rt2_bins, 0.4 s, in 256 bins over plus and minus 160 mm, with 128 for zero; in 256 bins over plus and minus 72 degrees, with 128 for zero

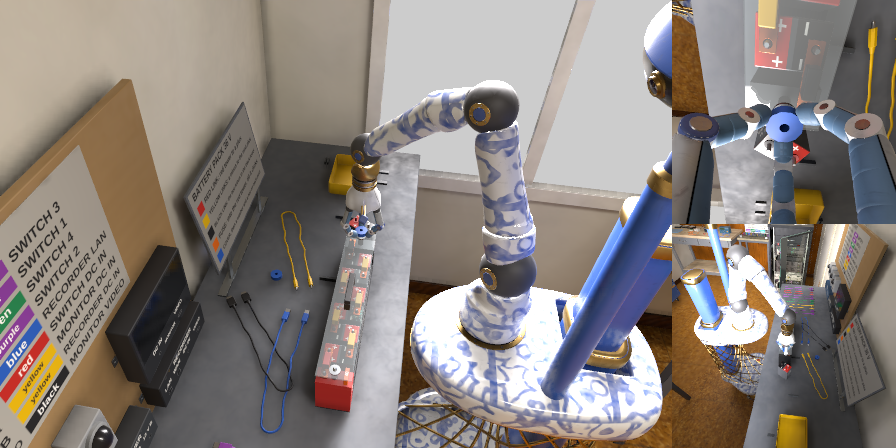R 383 -215 156, -1 0 -100, 92 -40 -1, 25, tips 0 -21 146, 18 9 145, -18 9 146. Base. Camera 304 771 1075, 11 -73 -67, -99 -16 2

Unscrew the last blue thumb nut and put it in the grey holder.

0 128 128 128 129 128 217 237 128 128 128 128 128 128 128 128 128 128 128 128
